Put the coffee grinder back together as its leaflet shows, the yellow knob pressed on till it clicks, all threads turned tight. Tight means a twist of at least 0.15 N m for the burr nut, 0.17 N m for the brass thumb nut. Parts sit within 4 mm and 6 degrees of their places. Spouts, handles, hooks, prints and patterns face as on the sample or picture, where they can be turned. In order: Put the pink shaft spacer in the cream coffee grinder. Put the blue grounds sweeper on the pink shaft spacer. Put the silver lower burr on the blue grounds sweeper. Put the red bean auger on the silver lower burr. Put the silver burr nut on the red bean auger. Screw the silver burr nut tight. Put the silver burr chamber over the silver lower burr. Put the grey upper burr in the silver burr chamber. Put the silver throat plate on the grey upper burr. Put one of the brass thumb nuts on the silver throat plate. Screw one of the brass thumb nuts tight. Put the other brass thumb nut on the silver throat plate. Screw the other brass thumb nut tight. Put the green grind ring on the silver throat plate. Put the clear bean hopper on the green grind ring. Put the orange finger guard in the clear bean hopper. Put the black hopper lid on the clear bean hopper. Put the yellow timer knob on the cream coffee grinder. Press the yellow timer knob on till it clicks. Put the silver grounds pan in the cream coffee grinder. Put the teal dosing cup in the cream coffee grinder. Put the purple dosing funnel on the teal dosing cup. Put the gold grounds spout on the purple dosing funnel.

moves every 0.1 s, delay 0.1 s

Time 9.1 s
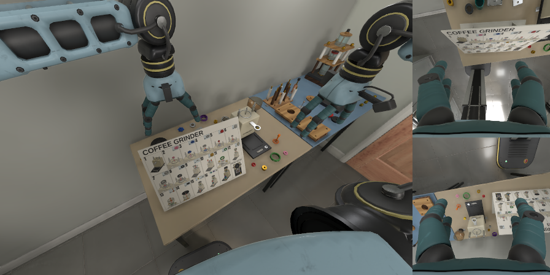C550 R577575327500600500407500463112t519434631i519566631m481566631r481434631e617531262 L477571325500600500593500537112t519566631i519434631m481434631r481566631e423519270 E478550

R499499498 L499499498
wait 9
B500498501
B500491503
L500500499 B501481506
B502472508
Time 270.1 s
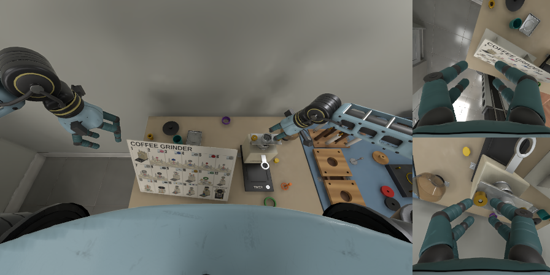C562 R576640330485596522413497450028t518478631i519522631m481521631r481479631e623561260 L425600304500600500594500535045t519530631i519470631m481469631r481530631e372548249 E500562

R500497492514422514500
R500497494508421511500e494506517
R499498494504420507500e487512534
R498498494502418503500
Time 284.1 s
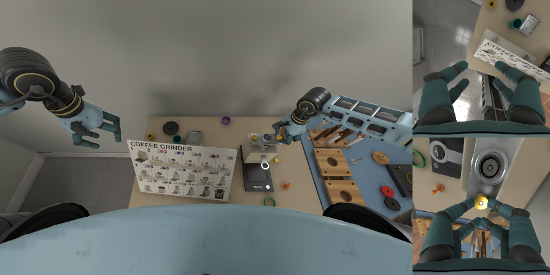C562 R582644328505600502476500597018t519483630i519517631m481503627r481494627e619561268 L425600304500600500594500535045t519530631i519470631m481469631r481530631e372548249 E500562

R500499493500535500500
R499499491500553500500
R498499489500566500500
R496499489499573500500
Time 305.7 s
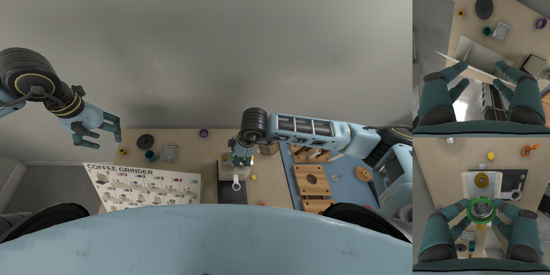C562 R531639305501600501500501400038t519474631i519527630m481526630r481473631e604577283 L425600304500600500594500535045t519530631i519470631m481469631r481530631e373548249 E500562

R501506499
R501508499
R500508499
R500508499
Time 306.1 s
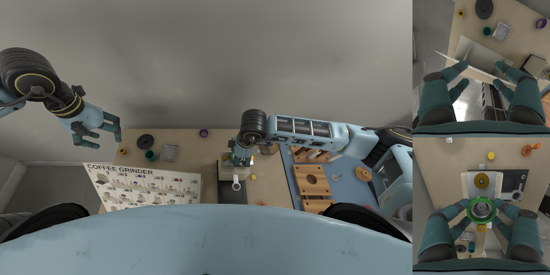C562 R531641305501600501500501400038t519474631i519527630m481526630r481473631e603578282 L425600304500600500594500535045t519530631i519470631m481469631r481530631e373548249 E500562

R500507499
R501506499
hold
hold
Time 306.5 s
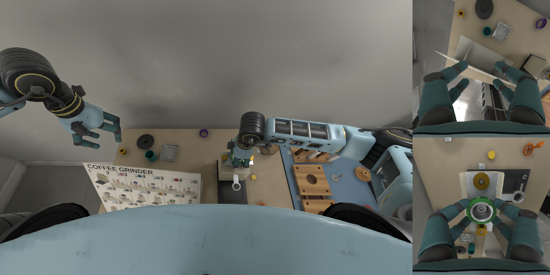C562 R531644305501600501500501400038t519474631i519527630m481526630r481473631e603579282 L425600304500600500594500535045t519530631i519470631m481469631r481530631e373548249 E500562

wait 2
Rt500502500i501497500m501497500r501503500
Rt500501500i500499500m500499500r500501500
Rt500499500i500501500m500501500r500499500
Rt500497500i500503500m500503500r500497500
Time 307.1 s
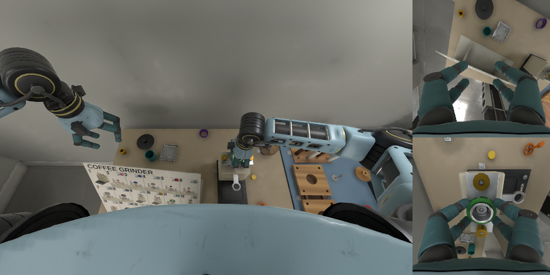C562 R531644305501600501500501400039t519473631i519528631m481527631r481473631e603579282 L425600304500600500594500535045t519530631i519470631m481469631r481530631e373548249 E500562

Rt500495500i500505500m500505500r500495500
Rt500494500i500506500m500506500r500494500
Ri500503500m500504500r500496500
Rt500498500
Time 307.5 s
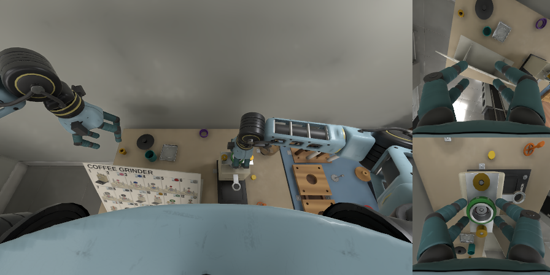C562 R531644305501600501500501400049t519468631i519533631m481532631r481468631e603579282 L425600304500600500594500535045t519530631i519470631m481469631r481530631e373548249 E500562

hold
R500499499
R500497499
R500491499
R501486499
R501481499
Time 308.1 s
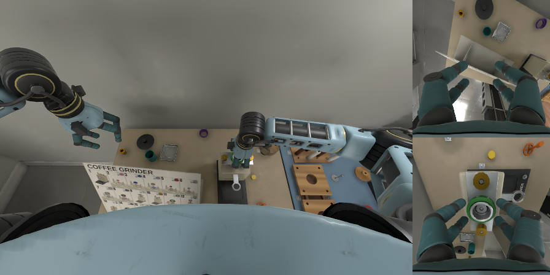C562 R531643305501600501500501400050t519467631i519533631m481533631r481467631e603579282 L425600304500600500594500535045t519530631i519470631m481469631r481530631e373548249 E500562

R501478499
R500480499
R501484499
hold
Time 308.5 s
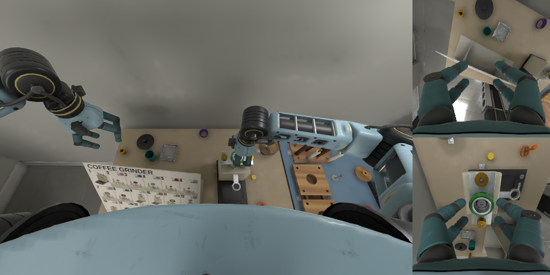C562 R531637305501600501500501400050t519467631i519533631m481533631r481467631e604577283 L425600304500600500594500535045t519530631i519470631m481469631r481530631e373548249 E500562

hold
hold
hold
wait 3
R503496500t500488500i500512500m500512500r500488500
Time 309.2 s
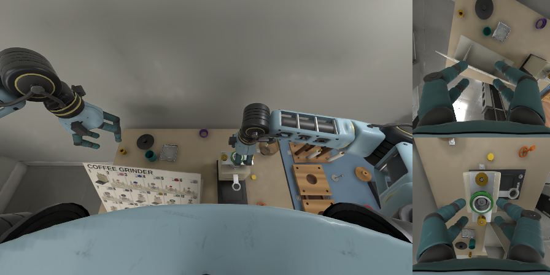C562 R531635305501600501500501400050t519467631i519533631m481533631r481467631e604576283 L425600304500600500594500535045t519530631i519470631m481469631r481530631e373548249 E500562

R507493502t500476500i500524500m500524500r500476500
R517490508499500500500i500523500m500523500r500477500
R529490515m500515500
R544493524
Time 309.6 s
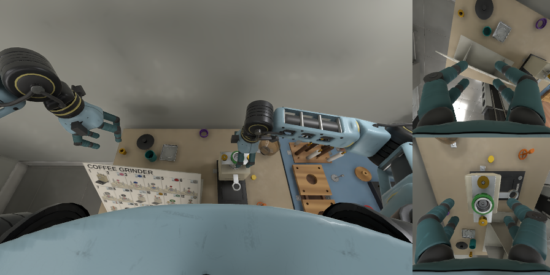C562 R534633307501600501500501400093t519445631i519554631m481554631r481446632e605575282 L425601304500600500594500535045t519530631i519470631m481469631r481530631e373548249 E500562

R557497531
R563505535t500499500r500499500
R565513535
R562525533
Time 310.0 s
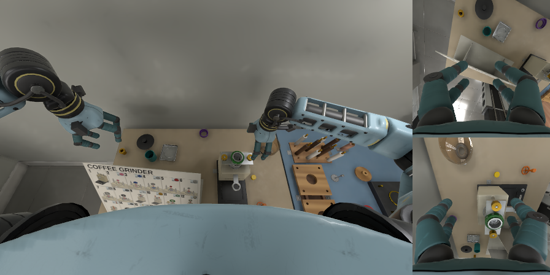C562 R550633316501600500500500400099t519442631i519558631m481558631r481442631e613569276 L425600304500600500594500535045t519530631i519470631m481469631r481530631e373548249 E500562

R557536531
R552547528501500500500e503503493
R548554525
R543555522
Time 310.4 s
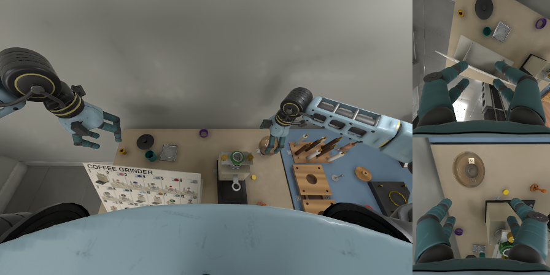C562 R567644326500600499500499400100t519442631i519558631m481558631r481442631e616568271 L425600304500600500594500535045t519530631i519470631m481469631r481530631e372548249 E500562

R538551519501500500500
R529541514
R520529510
R511517505
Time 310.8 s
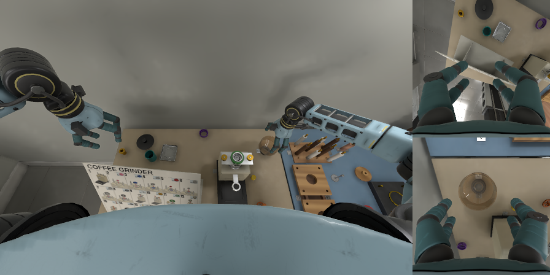C562 R579659332500600499500499400100t519442631i519558631m481558631r481442631e614572272 L425600304500600500594500535045t519530631i519470631m481469631r481530631e372548249 E500562

hold
hold
hold
hold
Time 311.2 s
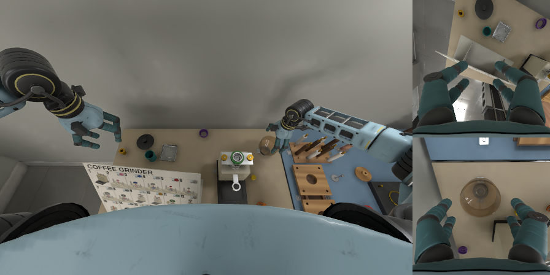C562 R581662333500600500500500400100t519442631i519558631m481558631r481442631e613573272 L425600304500600500594500535045t519530631i519470631m481469631r481530631e372548249 E500562

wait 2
R500504500
R500509500
R500517500
R501523501
R500526500
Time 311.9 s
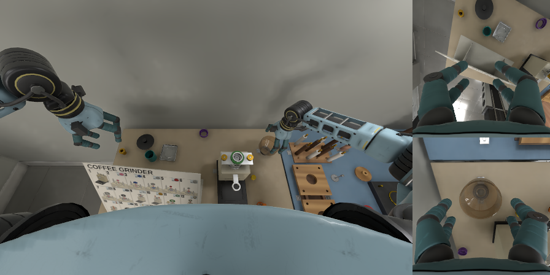C562 R581665333500600500500500400100t519442631i519558631m481558631r481442631e612575273 L425600304500600500594500535045t519530631i519470631m481469631r481530631e372548249 E500562

R501525500
R500522499
R500518499
R500514499
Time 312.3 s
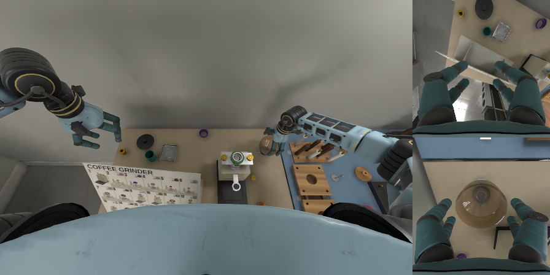C562 R581672334500600500500500400100t519442631i519558631m481558631r481442631e610578274 L425600304500600500594500535045t519530631i519470631m481469631r481530631e372548249 E500562

R500509499
R500505499
hold
hold
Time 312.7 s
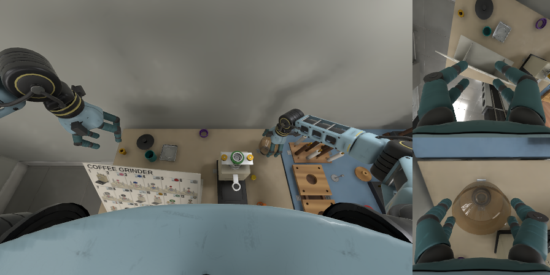C562 R581676334500600500500500400100t519442631i519558631m481558631r481442631e608580275 L425600304500600500594500535045t519530631i519470631m481469631r481530631e372548249 E500562

hold
Rt500506500i500493500m500494500r500506500
Rt500512500i500487500m500488500r500512500
Rt500511500m500488500r500512500
Rt500501501i500497501m500498501r500502501
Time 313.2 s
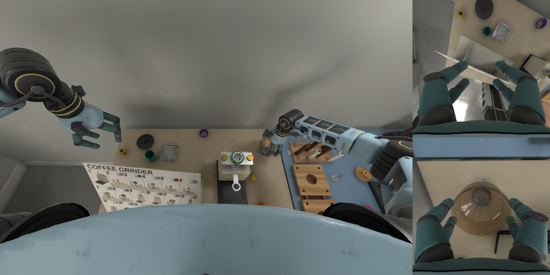C562 R581676334500600500500500400089t519448631i519553631m481553631r481447631e608580275 L425600304500600500594500535045t519530631i519470631m481469631r481530631e372548249 E500562

Rt500503501i500491502m500494501r500505501
Rt500506501i500488502m500491502r500507502
Ri500489501m500492501r500508501
R500498499i500490501
R500496499
R500489499
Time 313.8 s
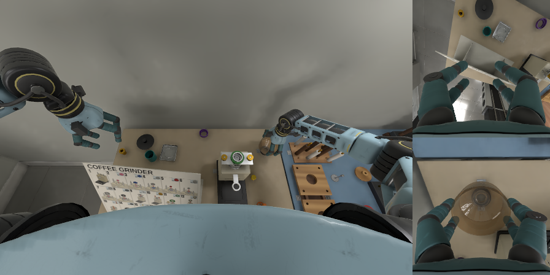C562 R581676334500600500500500400087t519448631i519551631m481550632r481449632e608580275 L425600304500600500594500535045t519530631i519470631m481469631r481530631e372548249 E500562

R499481499
R496469497
R492459494
R484451490
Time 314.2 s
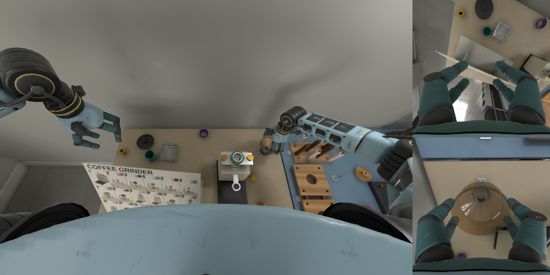C562 R580670333500600500500500400087t519448631i519551631m481550632r481449632e610578274 L425600304500600500594500535045t519530631i519470631m481469631r481530631e372548248 E500562

R477445486
R471441482
R468438480
R465438479
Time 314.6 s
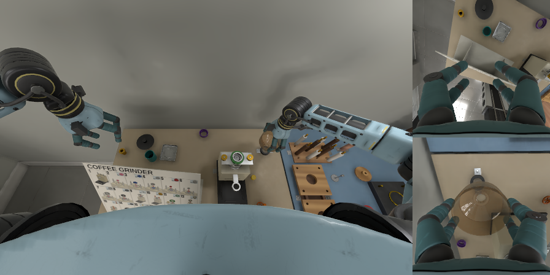C562 R573654329500600501500501400087t519448631i519551631m481550632r481449632e614572271 L425600304500600500594500535045t519530631i519470631m481469631r481530631e372548249 E500562

R464437478e505482502
R463438477
R463439477
R460443475
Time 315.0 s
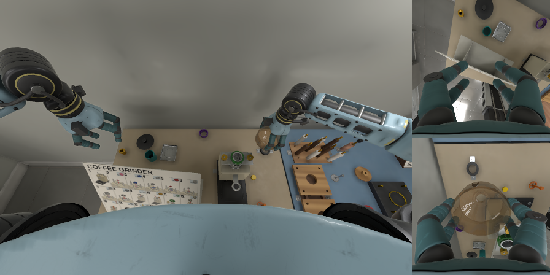C562 R562635323500600501500501400087t519448631i519551631m481550632r481449632e617566271 L425600304500600500594500535045t519530631i519470631m481469631r481530631e372548249 E500562

R456449473
R451460470
R446471468
R446482468
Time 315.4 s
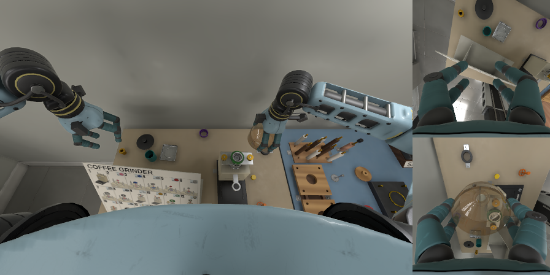C562 R547619314500600501500501400087t519448631i519551631m481550632r481449632e613565277 L425600304500600500594500535045t519530631i519470631m481469631r481530631e372548249 E500562

R449490470
R459496475
R471498482
R483499489
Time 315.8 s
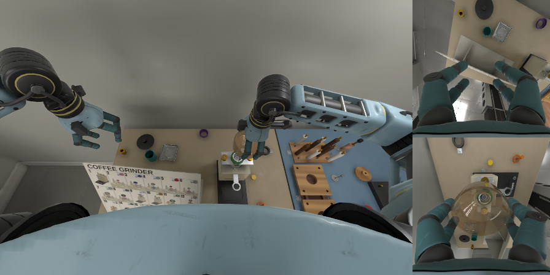C562 R534617307500600500500500400087t519448631i519551631m481550632r481449632e607567284 L425600304500600500594500535045t519530631i519470631m481469631r481530631e373548249 E500562

hold
hold
hold
hold
hold
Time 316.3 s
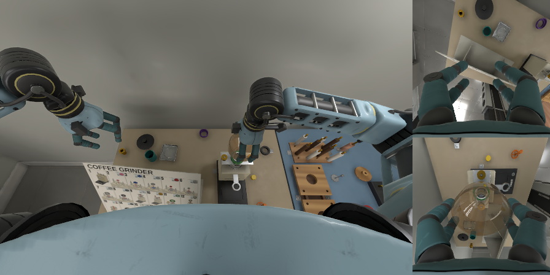C562 R530616305500600500500500400087t519448631i519551631m481550632r481449632e604569286 L425600304500600500594500535045t519530631i519470631m481469631r481530631e373548249 E500562

hold
R501502498
R501504498
R502509498
R502513498
R501515498501500501500
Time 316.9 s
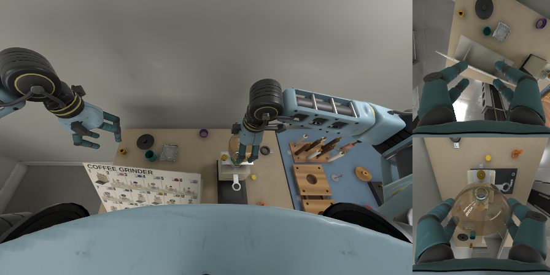C562 R531618305500600500500500400087t519448631i519551631m481550632r481449632e604569286 L425600304500600500594500535045t519530631i519470631m481469631r481530631e373548249 E500562

R501515498
R501511498
R501507499
hold
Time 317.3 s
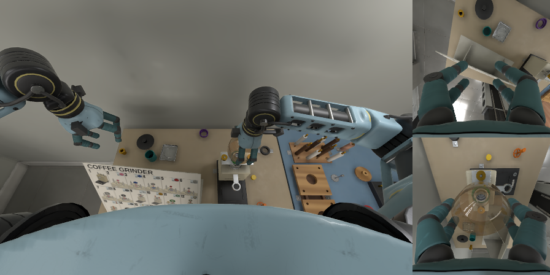C562 R531622305499600501500501400087t519448631i519551631m481550632r481449632e605571285 L425600304500600500594500535045t519530631i519470631m481469631r481530631e373548249 E500562

hold
R500500499
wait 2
R501500499
R501501499
R501503499
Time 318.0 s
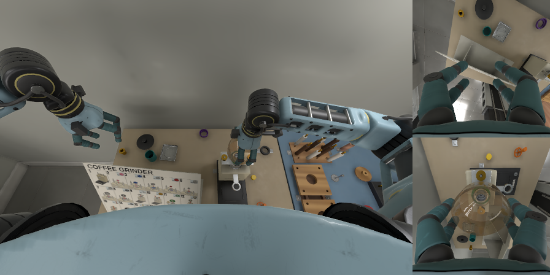C562 R531623305499600501500501400087t519448631i519551631m481550632r481449632e605571284 L425600304500600500594500535045t519530631i519470631m481469631r481530631e373548249 E500562

R501505499
R501506499e501499500
R500507498
R500507499
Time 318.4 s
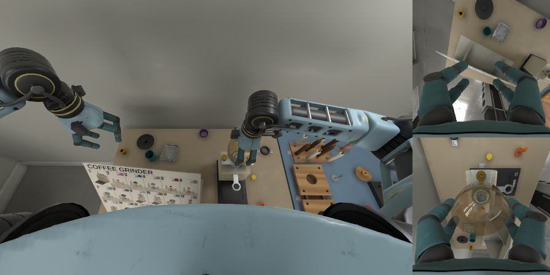C562 R531625305499600501500501400087t519448631i519551631m481550632r481449632e605571284 L425600304500600500594500535045t519530631i519470631m481469631r481530631e373548249 E500562

R500505499
R501504499
hold
hold
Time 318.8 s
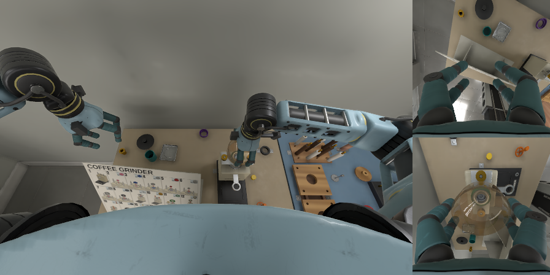C562 R531627305499600501500501400087t519448631i519551631m481550632r481449632e605571284 L425600304500600500594500535045t519530631i519470631m481469631r481530631e373548249 E500562

hold
Rt500503500i500495500m500497500r500504500
Rt500501500i500501500m500501500r500500501
Rt500498500i500502500m500502500r500498500
Rt500496500i500503500m500503500r500496500
hold
Ri500503500m500502500r500498500
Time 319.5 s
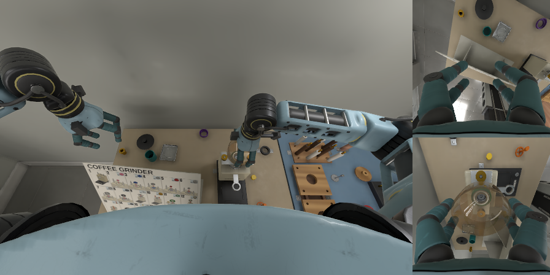C562 R531627305499600501500501400091t519446631i519554631m481553632r481447632e605572284 L425600304500600500594500535045t519530631i519470631m481469631r481530631e373548249 E500562

Rt500499500m500503500r500498500
hold
R500498499t500499500i500501500r500499499
R500495499r500499499
R500490499
R501484499
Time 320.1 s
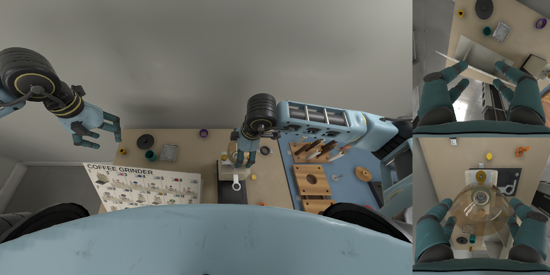C562 R531627305499600501500501400097t519443631i519556631m481556632r481444631e605571284 L425600304500600500594500535045t519530631i519470631m481469631r481530631e373548249 E500562

R501481499
R501481499
R500485498
R500490498
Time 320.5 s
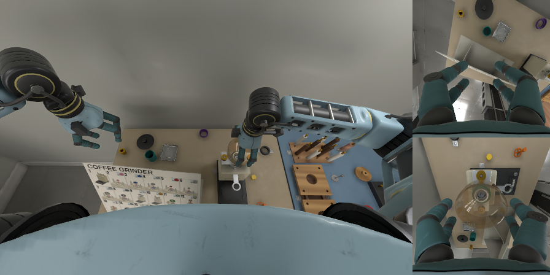C562 R531622305499600501500501400097t519443631i519557631m481556632r481443631e605570285 L425600304500600500594500535045t519530631i519470631m481469631r481530631e373548249 E500562

hold
hold
R501499499
hold
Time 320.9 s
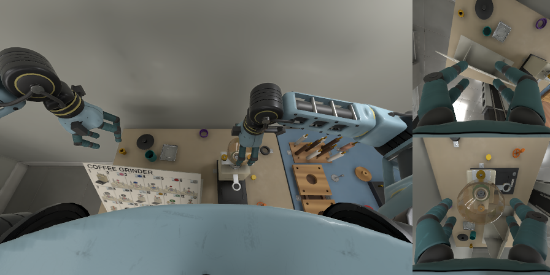C562 R531619305499600501500501400097t519443631i519557631m481556632r481443631e605569285 L425600304500600500594500535045t519530631i519470631m481469631r481530631e373548249 E500562

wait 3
R502496499t500506500i500494500m500496499r500506500
R505491500t500512500i500488500m500490499r500512500
R514486502500498502500t500512500i500488500m500489500r500512500
R525484503500497503500t500511500i500489500m500488500r500512500
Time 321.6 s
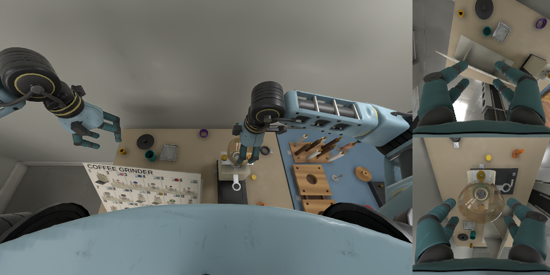C562 R531618305499600501500501400082t519452631i519549631m481550631r481451631e606568285 L425600304500600500594500535045t519530631i519470631m481469631r481530631e373548249 E500562

R541487505499495505500t500511500i500488500m500488500r500512500
R554492506499493507500t500512500i500488500m500488500r500512500
R563501505499492509500t500512500i500488500m500488500r500512500
R567511503499490510500t500512500i500488500m500488500r500512500
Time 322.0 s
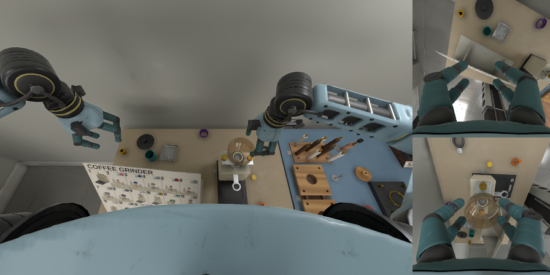C562 R543614307493600500506500400054t519466631i519536631m481536631r481464631e614564276 L425600304500600500594500535045t519530631i519470631m481469631r481530631e373548249 E500562

R565523498499490511500t500512500i500488500m500488500r500512500
R560533493499489511500t500506500i500489500m500489500r500510500
R552542486499488511500t500505500i500494500m500494500r500505500
R545548480499488511500i500498499m500498499
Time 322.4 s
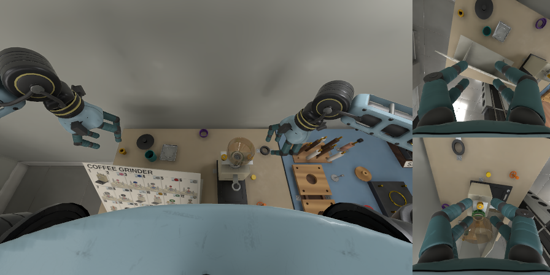C562 R564623306480598496518499402028t519478631i519522631m481522631r481478631e626555253 L425600304500600500594500535045t519530631i519470631m481469631r481530631e372548249 E500562

R535553471498488512500t500506498i500494498m500494498r500506498
R526554464498488512500t500501500i500499500m500498500r500502500
R515554457497488512500t500499500
R505552453497488511500
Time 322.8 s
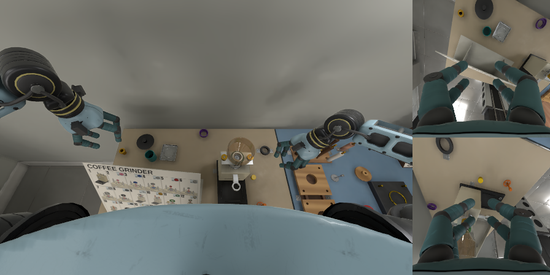C562 R572637298469595491529500404022t519482631i519519631m481519631r481481631e627552246 L425600304500600500594500535045t519530631i519470631m481469631r481530631e372548249 E500562

R495549449496489510500
R488546447496490509500
R481543446496490509500
R476540446497491508500
